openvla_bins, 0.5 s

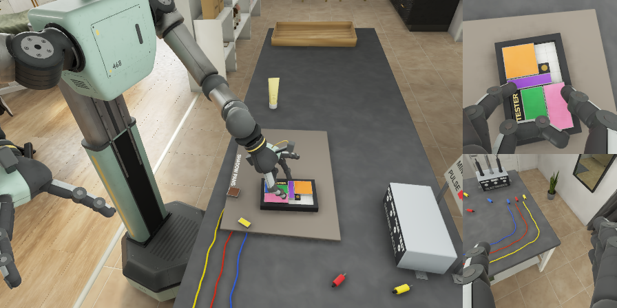R -254 127 444, 67 74 -7, -59 46 -66, 126, tips 0 -75 145, 23 74 147, 0 74 147, -23 74 147. L 156 89 860, 57 72 39, -35 64 -69, 57, tips 0 37 145, 23 -104 128, 0 -38 147, -23 22 98. Base. Camera 1634, -7 -75 -66

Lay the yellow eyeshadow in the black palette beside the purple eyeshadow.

128 128 128 128 128 128 255 128 128 128 128 128 128 128 128 128 128 128 128 111 136 120 126 190 167 114 128 128 128 128 128 128 128 128 128 128 128 128 128 128 128
